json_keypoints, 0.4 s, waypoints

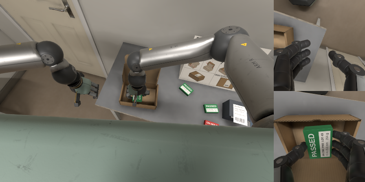R 406 16 132, 11 -1 -99, 3 100 -1, 51, tips 0 -35 145, 23 34 147, 0 34 147, -23 34 147. L 370 268 206, 12 -1 -99, -1 100 -1, 40, tips 0 30 145, 23 -28 146, 0 -28 147, -23 -28 146. Base. Head 3 66. Camera 116 6 822, 41 2 -91, 5 -100 0
{"right": {"points": [393.5, 17.6, 251.1, 405.3, -19.0, 132.1, 407.6, 51.7, 131.6], "thumb": [0.0, -34.9, 144.9], "index": [23.0, 33.7, 146.8], "middle": [0.0, 33.6, 146.8], "ring": [-23.0, 33.6, 146.8]}, "left": {"points": [355.9, 269.0, 324.7, 369.9, 297.6, 205.2, 370.4, 237.7, 205.9], "thumb": [0.0, 29.9, 145.0], "index": [23.0, -28.0, 146.4], "middle": [0.0, -27.8, 147.0], "ring": [-23.0, -27.7, 146.4]}, "base": [0.0, 0.0, 0.000], "head": [0.054, 1.144]}

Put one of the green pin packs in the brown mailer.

{"right": {"points": [426.7, 45.9, 198.0, 436.8, 16.8, 78.7, 442.1, 72.7, 78.7], "thumb": [0.0, -18.1, 141.0], "index": [23.0, 24.3, 145.4], "middle": [0.0, 24.9, 144.7], "ring": [-23.0, 23.9, 144.5]}, "left": {"points": [356.0, 268.2, 324.8, 370.0, 296.7, 205.3, 370.4, 237.1, 206.0], "thumb": [0.0, 30.1, 144.6], "index": [23.0, -28.1, 146.4], "middle": [0.0, -27.6, 147.1], "ring": [-23.0, -28.0, 146.4]}, "base": [0.0, 0.1, 0.000], "head": [0.052, 1.141]}
